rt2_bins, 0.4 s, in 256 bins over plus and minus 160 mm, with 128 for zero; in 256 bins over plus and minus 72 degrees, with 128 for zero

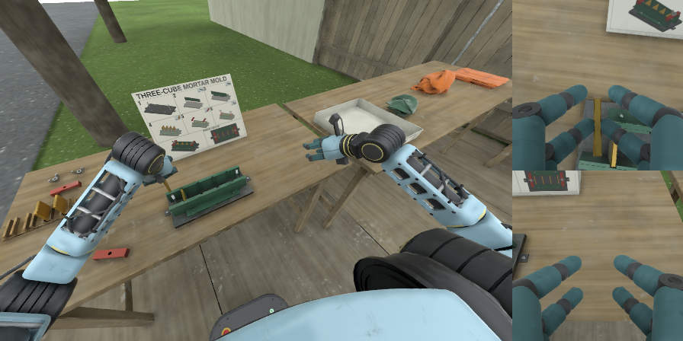R 471 -372 176, 76 11 -64, 14 -99 0, 30, tips 19 -23 131, 19 23 132, -19 23 131, -19 -23 131. L 567 128 154, 57 15 -81, 26 -97 0, 19, tips 19 18 131, 19 -17 131, -19 -10 129, -19 10 129. Base. Camera 126 -30 562, 62 -24 -75, -36 -93 0

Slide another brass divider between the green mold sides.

0 128 127 128 128 128 128 187 128 128 128 128 128 128 128 128 128 128 128 128 128 127 128 128 128 128 212 128 128 128 128 128 128 128 128 128 128 128 128 106 106 115
